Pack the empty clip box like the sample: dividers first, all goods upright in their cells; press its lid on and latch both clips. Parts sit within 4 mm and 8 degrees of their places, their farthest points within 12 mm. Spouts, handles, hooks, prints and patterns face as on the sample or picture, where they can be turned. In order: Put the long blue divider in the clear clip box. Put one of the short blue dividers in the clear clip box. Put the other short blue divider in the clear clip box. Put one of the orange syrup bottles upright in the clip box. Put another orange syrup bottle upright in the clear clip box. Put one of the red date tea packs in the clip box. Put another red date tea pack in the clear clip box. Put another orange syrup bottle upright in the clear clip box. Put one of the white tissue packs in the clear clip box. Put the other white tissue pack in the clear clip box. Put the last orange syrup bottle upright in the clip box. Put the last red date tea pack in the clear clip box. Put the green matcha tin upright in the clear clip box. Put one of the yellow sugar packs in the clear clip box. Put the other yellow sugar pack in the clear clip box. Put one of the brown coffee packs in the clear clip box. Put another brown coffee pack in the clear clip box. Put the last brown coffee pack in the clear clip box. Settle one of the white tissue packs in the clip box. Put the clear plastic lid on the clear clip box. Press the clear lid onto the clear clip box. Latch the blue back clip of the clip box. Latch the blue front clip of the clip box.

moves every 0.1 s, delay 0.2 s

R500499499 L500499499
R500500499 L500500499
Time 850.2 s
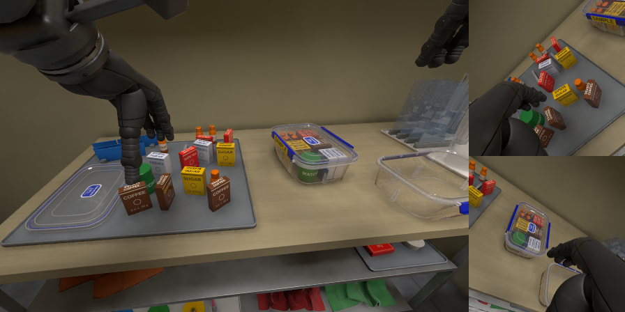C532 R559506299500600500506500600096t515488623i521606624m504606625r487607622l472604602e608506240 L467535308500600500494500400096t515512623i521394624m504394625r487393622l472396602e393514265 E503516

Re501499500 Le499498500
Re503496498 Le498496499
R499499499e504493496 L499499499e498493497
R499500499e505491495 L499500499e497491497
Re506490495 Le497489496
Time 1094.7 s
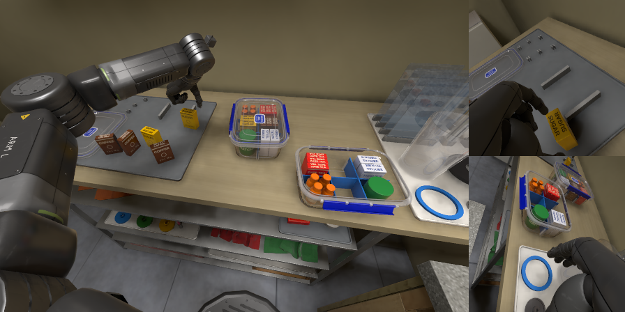C548 R646578286500600500418500557096t515488623i521606624m504606625r487607622l472604602e632549211 L454591396510597523594498465037t515489624i516417625m506457574r490460566l479461560e416547321 E519543

L498511500
L500504499
hold
hold
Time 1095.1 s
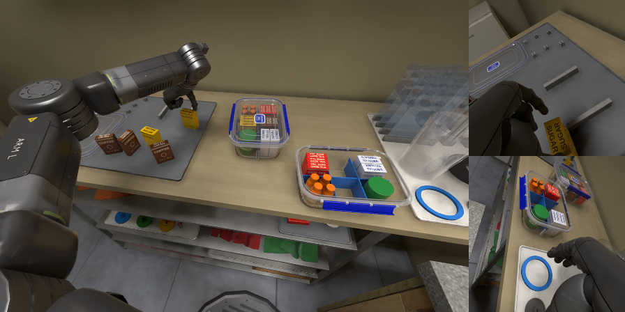C548 R646578286500600500418500557096t515488623i521606624m504606625r487607622l472604602e632549211 L452595398509597524595499469037t515489624i516417625m506457574r490460566l479461560e416548321 E519543

hold
hold
hold
L500499499
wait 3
L499505500t500503500i499498500
L499509500
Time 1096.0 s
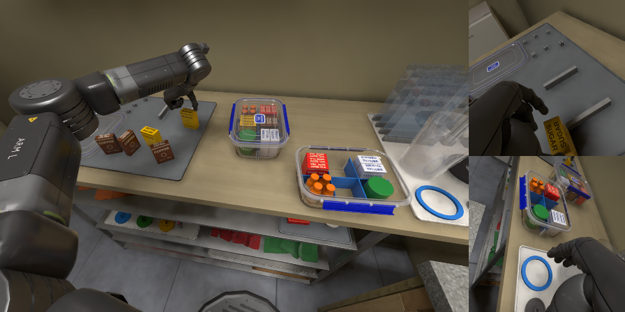C548 R646578286500600500418500557096t515488623i521606624m504606625r487607622l472604602e632549211 L452595398509597524595499469037t515489624i516417625m506457574r490460566l479461560e416548322 E519543

L499513500
L499512499
L499508499
hold
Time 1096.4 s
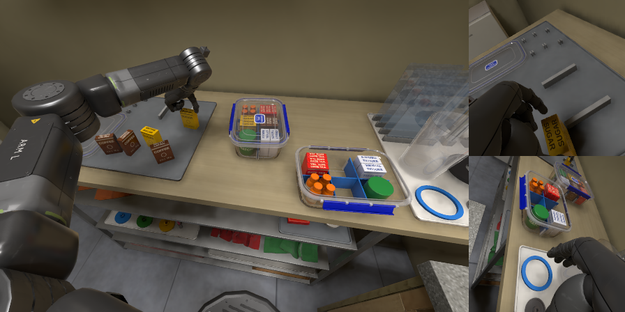C548 R646578286500600500418500557096t515488623i521606624m504606625r487607622l472604602e632549211 L452599398509597524595499469041t515492624i515415625m506457574r490460566l479461560e416550322 E519543

hold
hold
Li503507500
hold
Li503507500
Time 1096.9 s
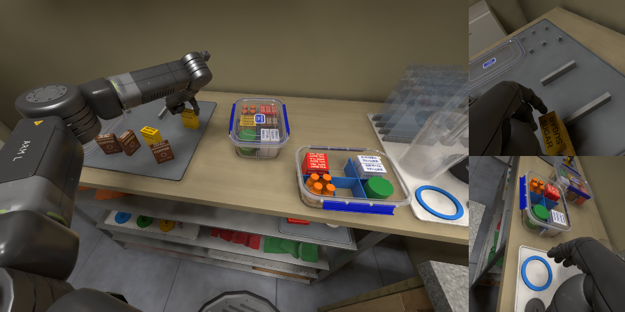C548 R646578286500600500418500557096t515488623i521606624m504606625r487607622l472604602e632549211 L452600398509597524595499469040t515492624i515416625m506457574r490460566l479461560e416550322 E519543

Li503506500
hold
Li502505500
Li502504501
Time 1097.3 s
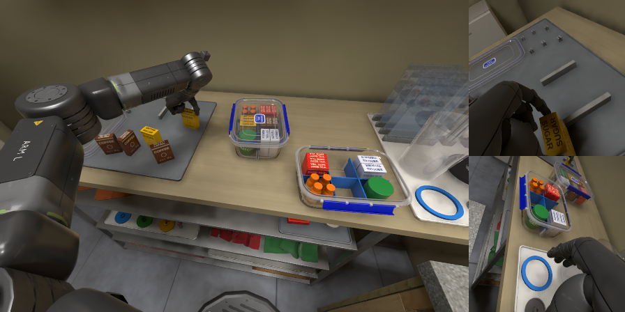C548 R646578286500600500418500557096t515488623i521606624m504606625r487607622l472604602e632549211 L452600398509597524595499469038t515493624i519424625m506457574r490460566l479461560e416550322 E519543

Li502504501
Li502504500
Li501507499
hold
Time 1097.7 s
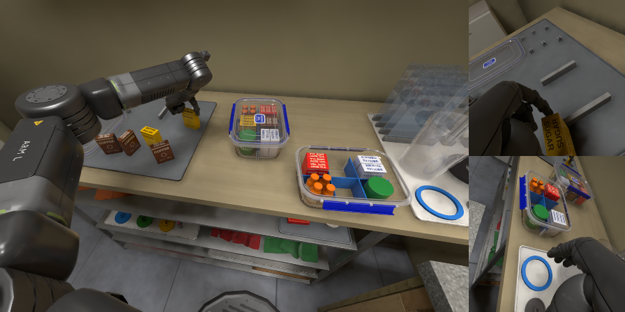C548 R646578286500600500418500557096t515488623i521606624m504606625r487607622l472604602e632549211 L452600398509597524595499469038t514494624i522426626m506457574r490460566l479461560e416550322 E519543

Li499506499
hold
L499496499
L499489499
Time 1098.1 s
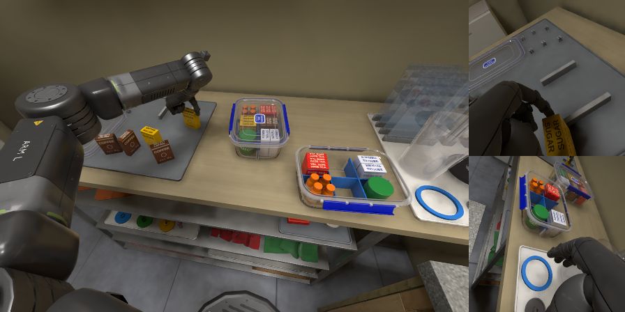C548 R646578286500600500418500557096t515488623i521606624m504606625r487607622l472604602e632549211 L452600398509597524595499469038t514495624i522428626m506457574r490460566l479461560e416550322 E519543

L499477499
L499464499
L499453499e503479500
L499447499e505476500
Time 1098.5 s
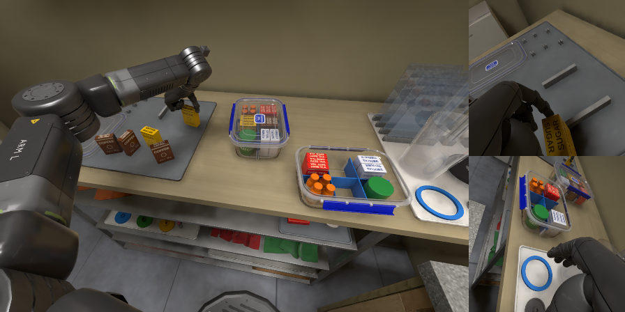C548 R646578286500600500418500557096t515488623i521606624m504606625r487607622l472604602e632549211 L452593398509597524595499469038t514496624i522428626m506457574r490460566l479461560e416548321 E519543

L509452493500503500500e503478498
L526464481500508500500e505484500
L543478470500513500500e506490501
L553487463500516500500e508494502
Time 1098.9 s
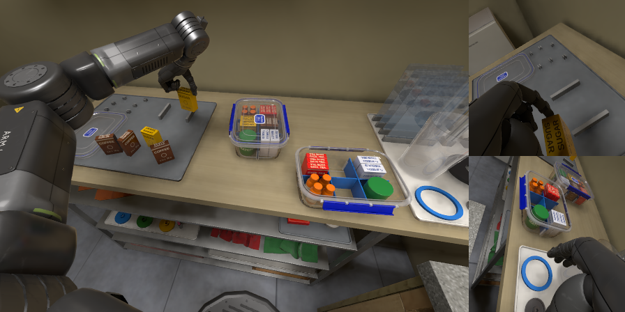C548 R646578285500600500418500557096t515488623i521606624m504606625r487607622l472604602e632549211 L456576395510597524594499465038t514496624i522428626m506457574r490460566l479461560e417540321 E519543

L558495460500518500500e511496503
L559497459499518500500e517492504
L560497459499518499500e519486503
L560498459499519499500e525485504
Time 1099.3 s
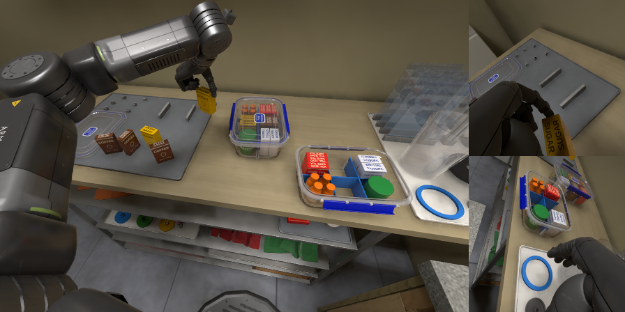C548 R646578286500600500418500557096t515488623i521606624m504606625r487607622l472604602e632549211 L477573381515597521584499446038t514496624i522428626m506457574r490460566l479461560e421537322 E519543

Re500502501 L560499459500519499500e527481502
L559498460500518500500e530483502
L559497459499518500500e534486502
L559499459499519499500e538494503
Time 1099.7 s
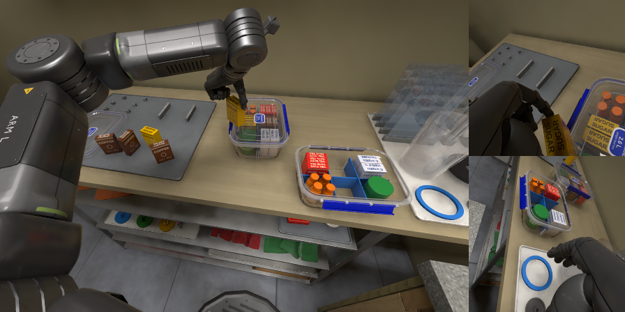C548 R646578286500600500418500557096t515488623i521606624m504606625r487607622l472604602e632549211 L500573365520597517569499427038t514496624i522429626m506457574r490460566l479461560e431531323 E519543

L559500459499519499500e540497502
L559499460499518499500e541499501
L560499459500519500500e546497498
L560499460500518499500e545498496
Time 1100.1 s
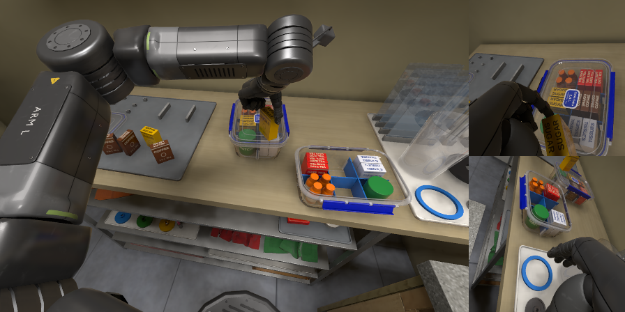C548 R646577285500600500418500557096t515488623i521606624m504606625r487607622l472604602e631549211 L523573349523597511549498413038t514496624i522429626m506457574r490460566l479461560e445528324 E519543

L559501459500519499500e547498493
L559500460499518499500e548501491
L558500460500518500500e547500488
L558501460500518499500e548503486
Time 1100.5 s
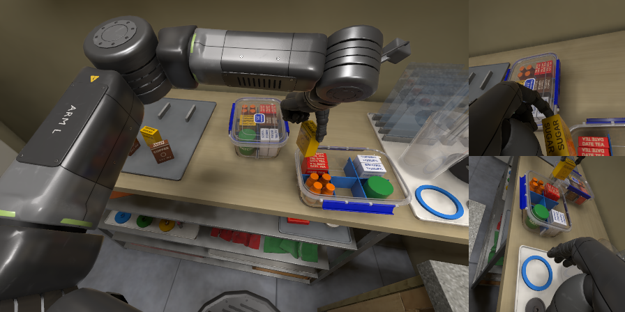C548 R646578286500600500418500557096t515488623i521606624m504606625r487607622l472604602e631549211 L546573334525597504527498404038t514496624i522429626m506457574r490460566l479461560e463528321 E519543

L553504463500517499500e543504485
L544510469499514499500e536506486
L529516479500510500500e525514492
L514517490e515516497
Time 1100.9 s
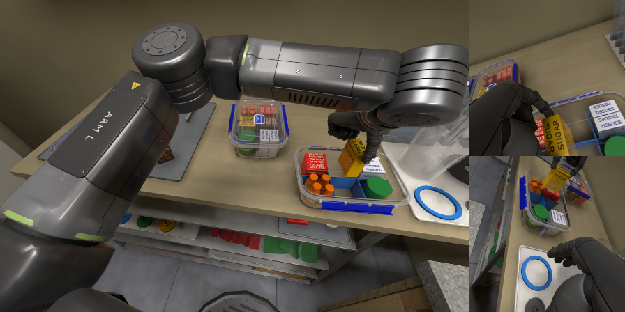C548 R646578286500600500418500557096t515488623i521606624m504606625r487607622l472604602e631549212 L567576320525597498505497400038t514496624i522429626m506457574r490460566l479461560e479529316 E519543

L503514497
L498507500
L498501499500500499500
hold
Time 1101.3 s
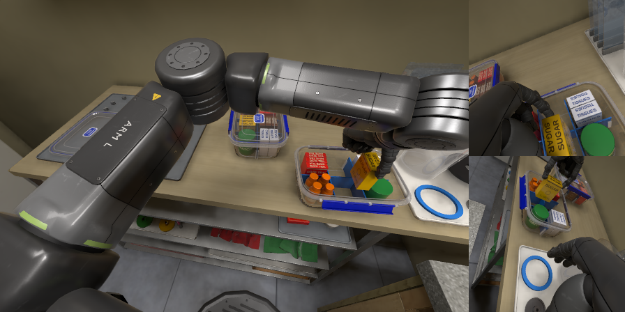C548 R646578286500600500418500557096t515488623i521606624m504606625r487607622l472604602e631549211 L571581317525597498501497400038t514496624i522429626m506457574r490460566l479461560e482534316 E519543

hold
L499500500500499500500
L498502499500498500500
L498504499500497500500
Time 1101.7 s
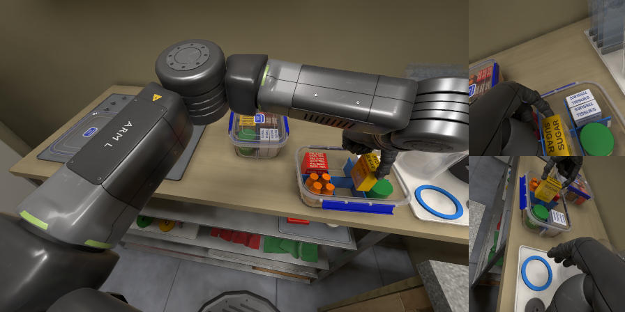C548 R646578286500600500418500557096t515488623i521606624m504606625r487607622l472604602e631549211 L571581317526597498501497400038t514496624i522429626m506457574r490460566l479461560e482534316 E519543

L498506498
L499512499500499499500
L499518499
L499524499
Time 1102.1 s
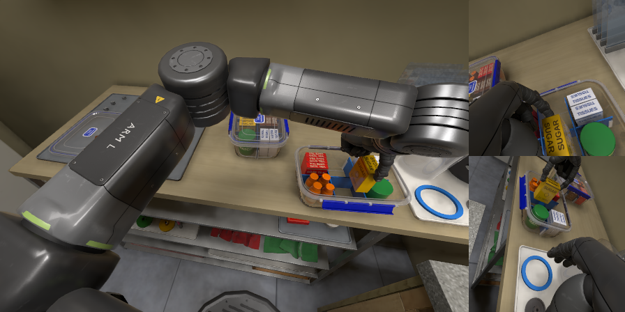C548 R646578286500600500418500557096t515488623i521606624m504606625r487607622l472604602e631549212 L571584317526597498504497400038t514496624i522429626m506457574r490460566l479461560e483535316 E519543

L498526499e503521502
L499528499e504527502
L499527499e504526501
L499522499e503522500
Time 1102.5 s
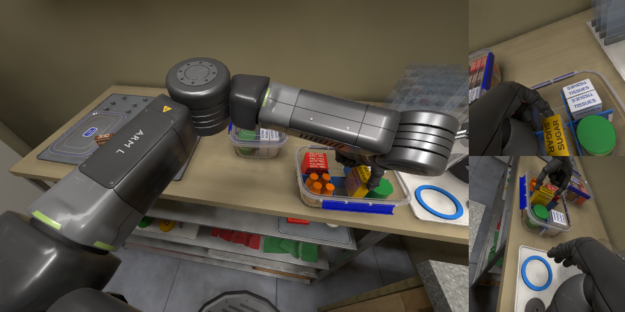C548 R646578286500600500418500557096t515488623i521606624m504606625r487607622l472604602e631549212 L571594317526596498504497400038t514496624i522429626m506457574r490460566l479461560e483543317 E519543

L498515499e502516500
Le501511500
L498502500
hold
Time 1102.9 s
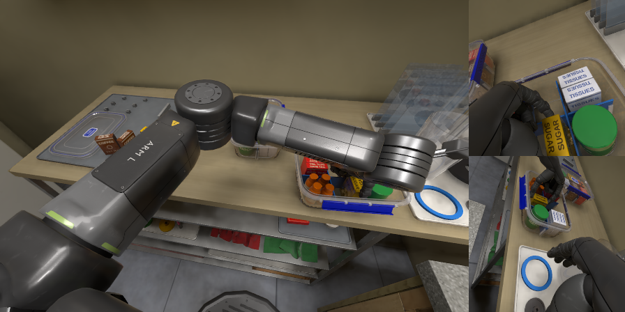C548 R646578286500600500418500557096t515488623i521606624m504606625r487607622l472604602e631549211 L571601317526596498504497400038t514496624i522429626m506457574r490460566l479461560e483550317 E519543

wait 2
L499499499t500498500i499499500
L499500499t499500500i500501500
Lt500501500i500499500
Lt500502500i501499500
Lt500503500i500498500
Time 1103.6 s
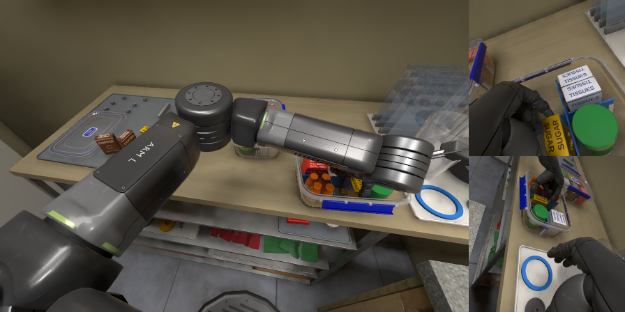C548 R646578286500600500418500557096t515488623i521606624m504606625r487607622l472604602e631549211 L571601317526596498504497400039t514496624i522427626m506457574r490460566l479461560e483550317 E519543

L498497499t500504500i501497500
L499491499t500504500
L498483499t500504500
L496471500500499500500t500504499
L489463502500498501500t500504499
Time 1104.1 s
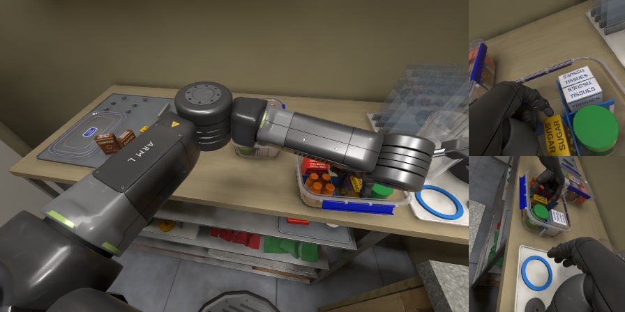C548 R646578286500600500418500557096t515488623i521606624m504606625r487607622l472604602e631549211 L571599317526596498504497400043t514499624i523424626m506457574r490460566l479461560e483549317 E519543

L470469510500493502500t500501500i498497500e482482507
L450482517499489502500t500496500i496492500e468486513
L436493523499486503500t500493501i495492500e455491517
L432496524499485503500t500493500i495494499e453485514
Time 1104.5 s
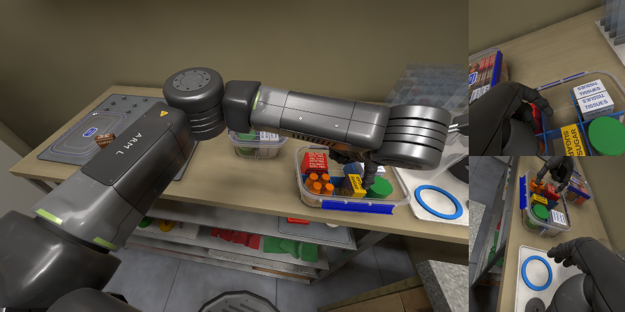C548 R646578286499600500418500557096t515488623i521606624m504606625r487607622l472604602e631549212 L561589320525597500511497401047t514501624i521421626m506457574r490460566l479461560e476543320 E519543

L431498524499485504500t500494500e451478510
L431497523499485504500t501496500i498499500e450475506
L431498523498485504500i499499500e448482504
L431498524498484504500e449480500
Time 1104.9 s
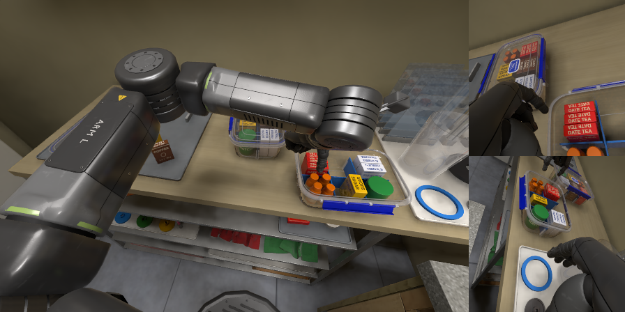C548 R646578286500600500418500557096t515488623i521606624m504606625r487607622l472604602e631549211 L537587329521598503530497405042t515493624i516415625m506457574r490460566l479461560e458536324 E519543

L431499524498485504500e449486498
L432497525499485504500e449490495
L432499524498485504500e449498494
L432499524498485504500
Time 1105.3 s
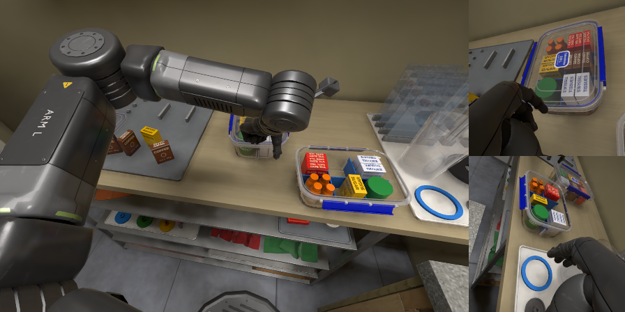C548 R646578286500600500418500557096t515488623i521606624m504606625r487607622l472604602e631549211 L511587339516599504548496413042t515492624i515414625m506457574r490460566l479461560e438531324 E519543

L432499523498485503500e451496487
L431499523499485503500e455494484
L432499524499485503500e457497483
L433500524498485504500e461504484
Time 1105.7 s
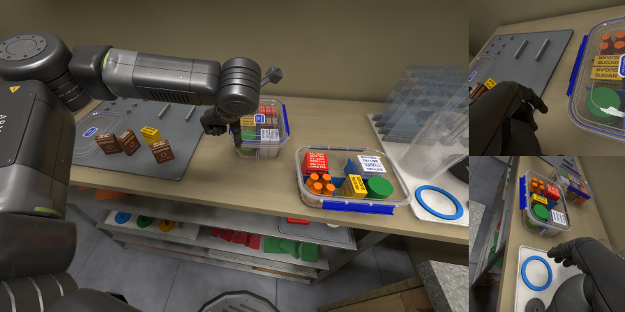C548 R646578286500600500418500557096t515488623i521606624m504606625r487607622l472604602e632549211 L485587348511599505565496424042t515492624i515414625m506457574r490460566l479461560e418530320 E519543

L432500524498485503500e463507483
L432501524498485503500e464509482
L432501524498485503500e468508482
L432501524498485503500
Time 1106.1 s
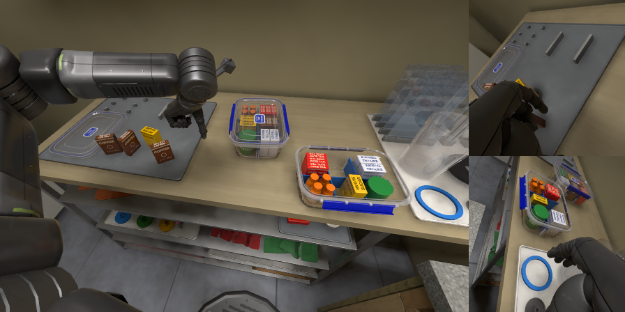C548 R646578286500600500418500557096t515488623i521606624m504606625r487607622l472604602e632549212 L460588358506600504578497438042t515492624i515414625m506457574r490460566l479461560e403532313 E519543

L433500523498485503500
L436502522498486503500
L446508518498488503500
L457514515499490502500e492507495
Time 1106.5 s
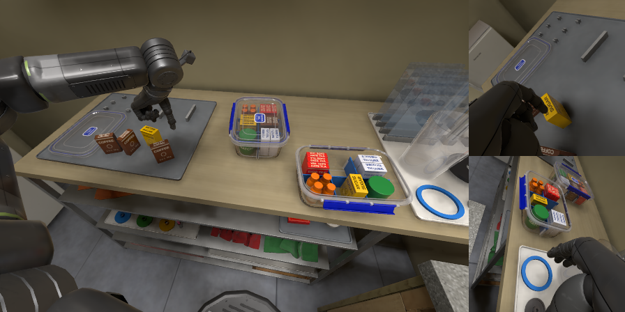C548 R646577286500600500418500557096t515488623i521606624m504606625r487607622l472604602e632549211 L435588367502600501589498454042t515492624i515414625m506457574r490460566l479461560e394535307 E519543

L475517509e497503498
L489516503e499503500
L498511500
L500504499
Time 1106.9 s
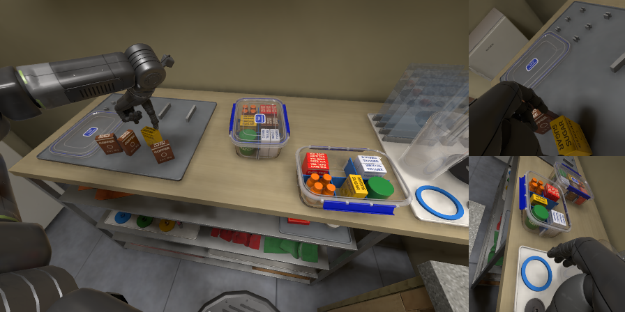C548 R646578286500600500418500557096t515488623i521606624m504606625r487607622l472604602e632549211 L424594371501600500593499462042t515492624i515414625m506457574r490460566l479461560e392537306 E519543

hold
hold
L500503499
L501508499
L500512499
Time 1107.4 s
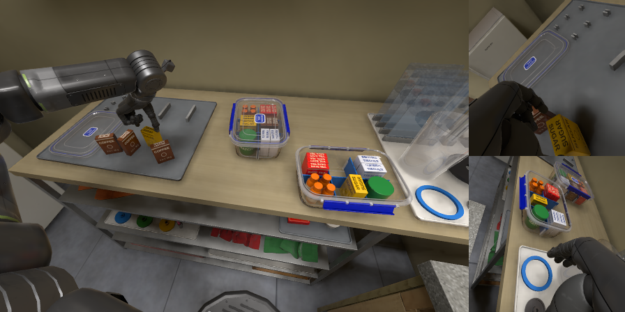C548 R646578286500600500418500557096t515488623i521606624m504606625r487607622l472604602e632549212 L424595371500600500593500462042t515492624i515414625m506457574r490460566l479461560e392538306 E519543

L500511499
L499507499
hold
hold
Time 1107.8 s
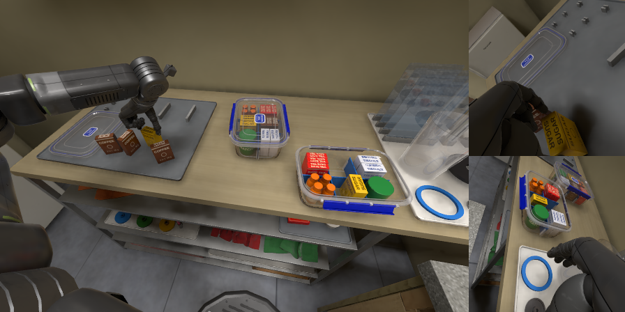C548 R646578286500600500418500557096t515488623i521606624m504606625r487607622l472604602e632549211 L424600371500600500593500462042t515492624i515414625m506457574r490460566l479461560e392540306 E519543

hold
Li503508500
hold
Li503508500
Li503506500
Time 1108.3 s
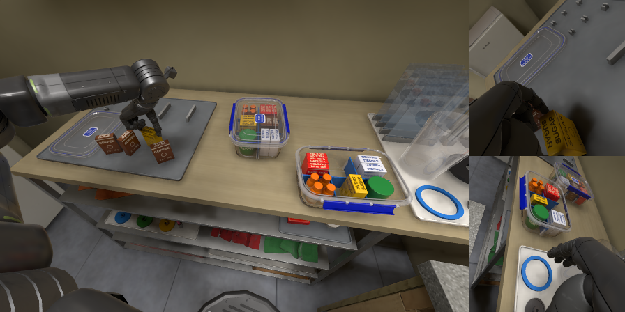C548 R646578286500600500418500557096t515488623i521606624m504606625r487607622l472604602e632549212 L424600371500600500593500462039t515492624i518420625m506457574r490460566l479461560e392540306 E519543

Li503506500
Li503506500
Li502506500
Li501507499
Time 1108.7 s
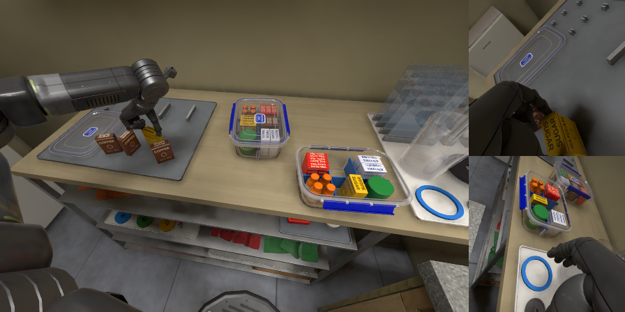C548 R646578286500600500418500557096t515488623i521606624m504606625r487607622l472604602e632549212 L424600371500600500593500462037t515493624i522425626m506457574r490460566l479461560e392540306 E519543

Li500507499
Li498507499
hold
Li497506499
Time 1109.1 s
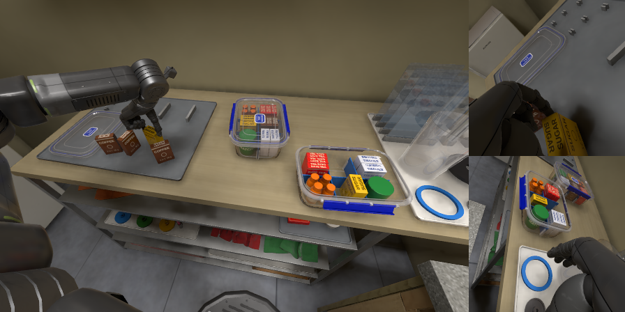C548 R646578286500600500418500557096t515488623i521606624m504606625r487607622l472604602e632549211 L424600371500600500593500462038t515495624i522428625m506457574r490460566l479461560e392540306 E519543

hold
L500496499
L500489499
L500478499
